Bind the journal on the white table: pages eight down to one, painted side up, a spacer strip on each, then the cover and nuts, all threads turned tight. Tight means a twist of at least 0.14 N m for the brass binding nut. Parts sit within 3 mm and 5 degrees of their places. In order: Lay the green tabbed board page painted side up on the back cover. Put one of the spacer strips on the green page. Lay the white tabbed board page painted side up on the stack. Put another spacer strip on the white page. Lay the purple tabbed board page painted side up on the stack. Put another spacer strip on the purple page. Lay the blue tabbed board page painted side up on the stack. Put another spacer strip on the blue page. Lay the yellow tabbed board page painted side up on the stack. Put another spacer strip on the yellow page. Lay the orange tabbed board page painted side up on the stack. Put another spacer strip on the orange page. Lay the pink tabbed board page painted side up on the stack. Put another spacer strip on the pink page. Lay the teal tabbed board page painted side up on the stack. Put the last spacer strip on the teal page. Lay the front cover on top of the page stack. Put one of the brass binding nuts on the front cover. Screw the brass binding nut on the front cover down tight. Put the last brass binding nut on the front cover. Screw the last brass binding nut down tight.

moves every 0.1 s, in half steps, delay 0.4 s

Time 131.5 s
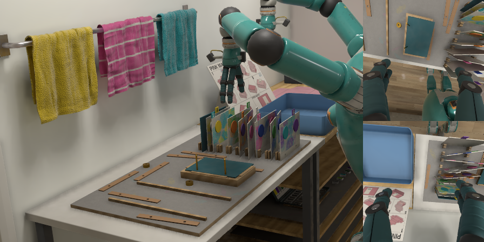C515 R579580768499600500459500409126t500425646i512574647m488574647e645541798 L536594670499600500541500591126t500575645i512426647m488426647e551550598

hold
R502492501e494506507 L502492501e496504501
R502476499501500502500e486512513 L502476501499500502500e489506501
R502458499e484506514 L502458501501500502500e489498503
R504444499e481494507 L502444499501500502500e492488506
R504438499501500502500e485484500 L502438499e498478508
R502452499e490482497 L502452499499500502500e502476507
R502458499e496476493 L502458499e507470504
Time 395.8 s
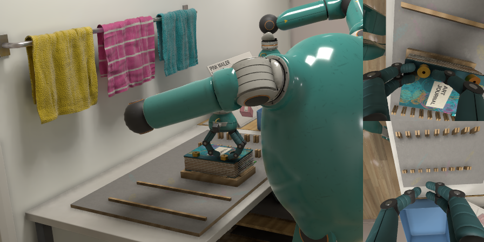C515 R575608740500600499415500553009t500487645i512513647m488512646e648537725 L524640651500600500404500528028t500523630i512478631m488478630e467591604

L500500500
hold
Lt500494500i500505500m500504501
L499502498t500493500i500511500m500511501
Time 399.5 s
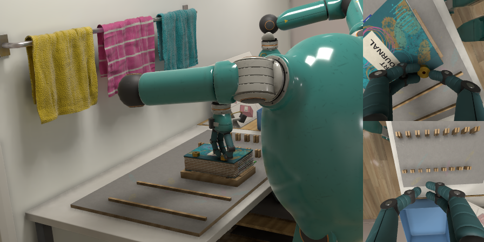C515 R575608740500600499415500553009t500487645i512513647m488512646e648538725 L524640651500600501515501401015t500518629i512486631m488487631e464573606

L499504496500568500500i500508495m500507495
hold
hold
hold
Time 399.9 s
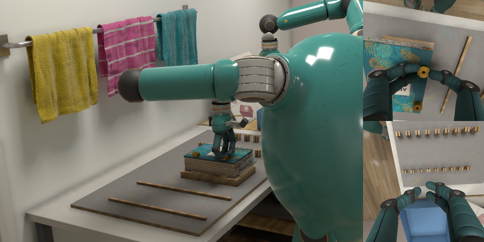C515 R575608740500600499415500553009t500487645i512513647m488512646e648537725 L524640651500600501446501416014t500517629i512485632m488487631e464571606

L501502498498488499500t500497499i500504498m500504498
L502502501498472499500t500500501i500501500m500501500
L502502501499434502500t500502500i500498500m500498500
L502502501501400502500t500503500i500497500m500497500e499508502
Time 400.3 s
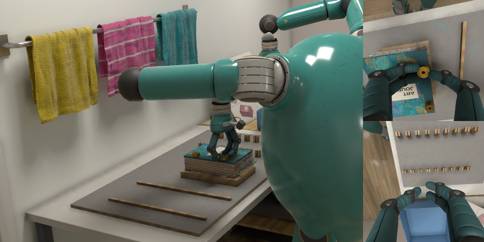C515 R575608740500600499415500553009t500487645i512513647m488512646e648537725 L524640651500600501430501428015t500517629i512485631m488486631e464570607

L502502501502384501500t500505500i500495500m500495500
L500500500500380500500t500506500i500493500m500493500
L500500500500380500500t500506501
L502500501499380502500t500502501
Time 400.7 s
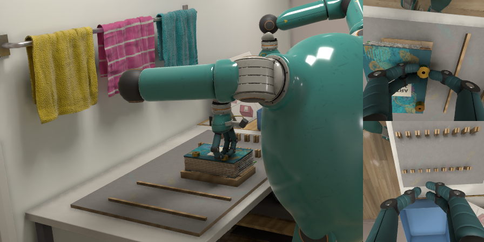C515 R575608740500600499415500553009t500487645i512513647m488512646e648537725 L524641651500600500467500405018t500519629i512484631m488485631e465571607

L502500501499380502500t500499500i500499499
L500500500499382502500t500498500
L500502500499382502500e501510496
L500502500501380502500
